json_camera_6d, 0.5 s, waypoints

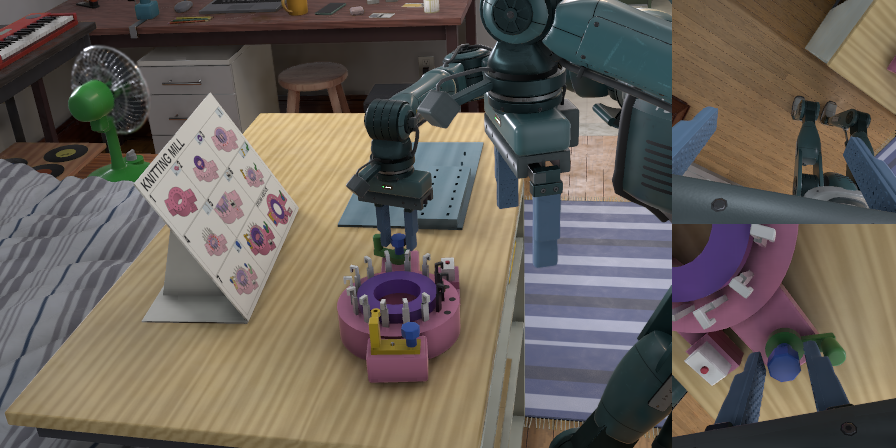R 102 26 1486, 10 88 46, -87 -15 47, 34. L 178 -2 862, 10 88 46, -11 -45 89, 110. Base. Camera 800, -10 -88 -46
{"right": {"position": [0.102, 0.026, 1.486], "rotation": [-0.488, 0.445, -0.751, -0.868, -0.150, 0.474], "gripper": 0.034}, "left": {"position": [0.178, -0.002, 0.862], "rotation": [-0.989, 0.137, -0.052, -0.108, -0.450, 0.886], "gripper": 0.110}, "base": [0.000, 0.000, 0.000]}

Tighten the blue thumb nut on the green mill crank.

{"right": {"position": [0.102, 0.026, 1.486], "rotation": [0.560, 0.333, -0.759, -0.823, 0.331, -0.461], "gripper": 0.034}, "left": {"position": [0.178, -0.002, 0.862], "rotation": [-0.989, 0.137, -0.052, -0.108, -0.450, 0.886], "gripper": 0.110}, "base": [0.000, 0.000, 0.000]}
